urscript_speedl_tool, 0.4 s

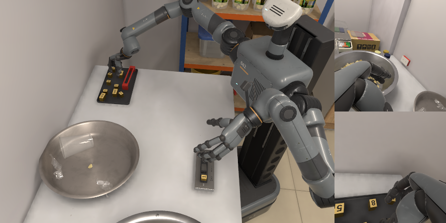R -277 1018 1243, -12 98 -18, -72 4 69, 17, tips 17 23 124, 26 70 125, 6 44 75, -13 40 67. L 124 692 540, -72 62 30, 35 -6 94, 96, tips 17 13 122, 29 -106 123, 6 -107 125, -18 -107 121. Base. Camera 1109, 1 73 68, 100 -1 0

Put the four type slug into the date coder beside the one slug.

speedl(in_tool([-0.030, 0.111, 0.035, -0.02, -0.01, 0.05]), a=5) # right
rq_move(208) # right
set_thumb([0.000, 0.000, 0.000]) # right
set_index([0.000, 0.000, 0.000]) # right
set_middle([0.000, 0.000, 0.000]) # right
set_ring([0.000, 0.000, 0.000]) # right
speedl(in_tool([0.000, 0.000, 0.000, 0.00, 0.00, 0.00]), a=5) # left
rq_move(0) # left
set_thumb([0.000, 0.000, 0.000]) # left
set_index([0.000, 0.000, 0.000]) # left
set_middle([0.000, 0.000, 0.000]) # left
set_ring([0.000, 0.000, 0.000]) # left
set_base([0.000, 0.000, 0.000])
